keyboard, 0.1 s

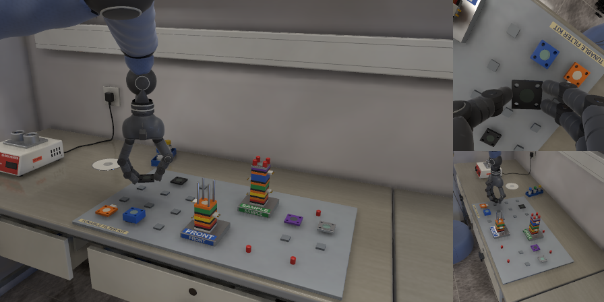R -218 428 962, -1 100 0, -99 -1 -12, 40, tips 0 -34 177, 15 28 178, -15 29 178. Base. Camera 552, 1 34 94, 100 -2 0

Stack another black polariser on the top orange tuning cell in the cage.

> d16 r9 s11 q6 x15
